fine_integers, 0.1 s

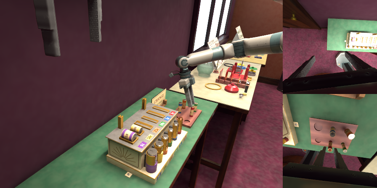R 501 -446 90, -34 7 -94, -19 -98 0, 33. L 686 374 585, 0 0 -100, 0 -100 0, 128. Base. Camera 431 725 673, 29 -86 -43, -94 -33 4
50119,-44624,8987,-30449,2974,5378,3338,68591,37374,58544,-31403,5,27,12800,0,0,0

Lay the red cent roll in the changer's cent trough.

50131,-44611,5928,-30453,2975,5377,3338,68601,37375,58539,-31411,4,32,12800,3,4,3
